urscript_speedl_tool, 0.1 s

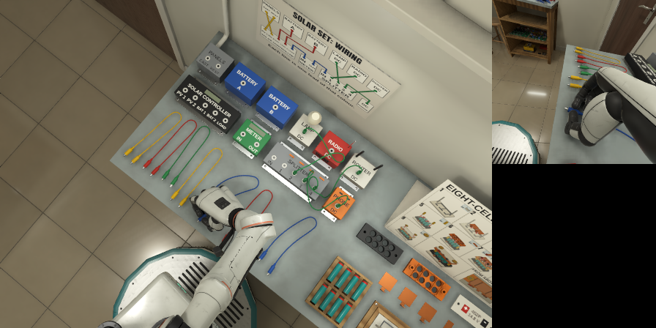R -130 1405 57, -30 93 -23, -59 0 81, 0, tips 25 53 154, 26 79 156, 9 62 99, -14 58 89, -31 56 80. Base. Camera 1404, 1 99 16, 100 -1 0

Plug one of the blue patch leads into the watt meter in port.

speedl(in_tool([0.016, -0.002, 0.001, 0.00, 0.00, 0.00]), a=5)
rq_move(255)
set_thumb([0.000, 0.000, 0.000])
set_index([0.005, -0.014, -0.008])
set_middle([0.000, 0.000, 0.000])
set_ring([0.000, 0.000, 0.000])
set_little([0.000, 0.000, 0.000])
set_base([0.000, 0.000, 0.00])
